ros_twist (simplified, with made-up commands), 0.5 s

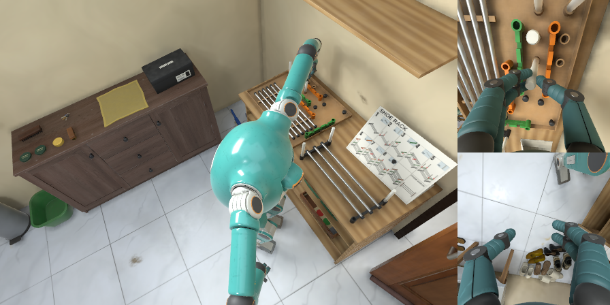R 124 -392 636, -1 2 -100, 34 94 2, 59, tips 0 -39 145, 12 37 146, -12 37 146. L 42 806 859, -5 -6 -100, 65 76 -8, 4, tips 0 11 145, 12 -10 146, -12 -11 146. Base. Camera 245 -548 2115, -32 45 -84, 91 38 -14

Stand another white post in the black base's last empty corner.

right_twist: {linear: {x: 0.000, y: 0.000, z: 0.000}, angular: {x: 0.00, y: 0.00, z: 0.00}}
right_gripper: {position: 0.060}
right_thumb: {thumb_x: 0.000, thumb_y: 0.000, thumb_z: 0.000}
right_index: {index_x: 0.000, index_y: 0.000, index_z: 0.000}
right_middle: {middle_x: 0.000, middle_y: 0.000, middle_z: 0.000}
left_twist: {linear: {x: 0.068, y: -0.079, z: 0.074}, angular: {x: 0.00, y: 0.00, z: 0.00}}
left_gripper: {position: 0.000}
left_thumb: {thumb_x: 0.000, thumb_y: 0.000, thumb_z: 0.000}
left_index: {index_x: 0.000, index_y: 0.000, index_z: 0.000}
left_middle: {middle_x: 0.000, middle_y: 0.000, middle_z: 0.000}
cmd_vel: {linear: {x: 0.000, y: 0.000}, angular: {z: 0.000}}
